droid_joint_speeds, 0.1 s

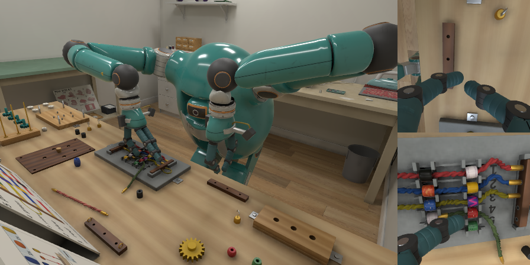R joints 118 54 -80 119 96 -76 1, 417 -29 44, 0 14 -99, 1 99 14, 83, tips 0 -8 141, 12 82 143, -12 103 128. L joints 149 90 -114 131 -69 77 62, 381 243 93, -7 0 -100, 100 0 -7, 48, tips 0 9 145, 12 -9 146, -12 -103 128. Torso joints 359. Base. Camera 851 517 434, -73 -54 -42, -60 80 4

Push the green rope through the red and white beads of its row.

[-0.07, -0.03, -0.05, 0.00, -0.10, 0.05, 0.02, 0.32, 0.000, 0.000, 0.000, 0.000, 0.000, 0.000, 0.000, 0.000, 0.000, 0.00, 0.00, 0.00, 0.00, 0.00, 0.00, 0.00, 0.62, 0.000, 0.000, 0.000, 0.000, 0.000, 0.000, 0.000, 0.000, 0.000, 0.000, 0.000, 0.000, 0.00]
